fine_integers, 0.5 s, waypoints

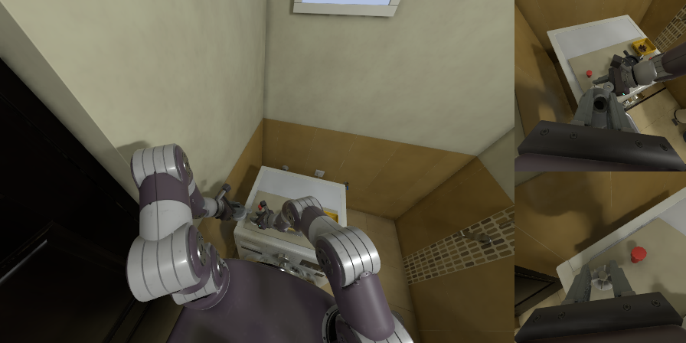R 420 173 60, 30 66 -69, 91 -42 -1, 36. L 344 224 247, 56 -40 -72, -57 -82 1, 27. Base. Camera -6 27 918, 64 21 -74, 31 -95 0
41964,17335,5981,-21475,-13675,-9135,3579,34402,22427,24749,25942,-8152,10399,2671,0,0,0

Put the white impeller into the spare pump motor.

42092,17587,4381,-21597,-13637,-9155,3579,34414,22423,24716,25938,-8153,10407,1682,6,4,0
